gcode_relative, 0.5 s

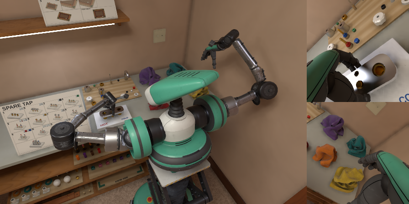R 331 -371 388, 0 0 -100, 100 0 0, 96, tips 15 -12 123, 21 106 124, 4 106 125, -13 107 122, -28 104 102. L 477 245 78, 1 4 -100, -100 -1 -1, 54, tips 15 -12 125, 24 -81 125, 6 -81 125, -10 -43 56, -22 -42 51. Base. Camera -439 333 920, 69 -30 -66, -40 -92 0

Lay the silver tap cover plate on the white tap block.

T2 G91 G1 X0.3 Y0.2 Z-12.4 A0.0 B0.0 C0.0 S39.5
